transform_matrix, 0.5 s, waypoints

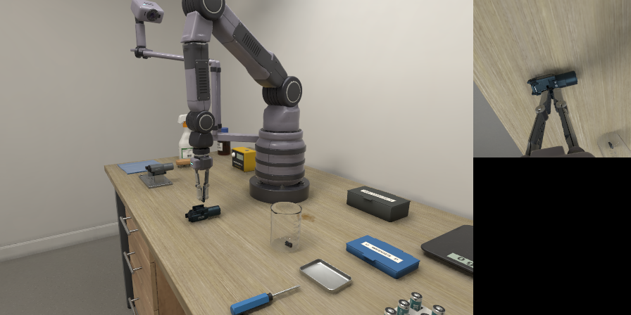R 251 -180 74, 0 0 -100, -69 72 0, 5. Camera 988 112 371, -94 -25 -24, -26 97 0
matrix: -0.724 -0.690 -0.002 0.251 -0.690 0.724 -0.001 -0.180 0.002 0.001 -1.000 0.074; gripper: 0.005

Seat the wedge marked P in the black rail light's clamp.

matrix: -0.730 -0.684 -0.002 0.250 -0.684 0.730 0.000 -0.181 0.002 0.001 -1.000 0.054; gripper: 0.006
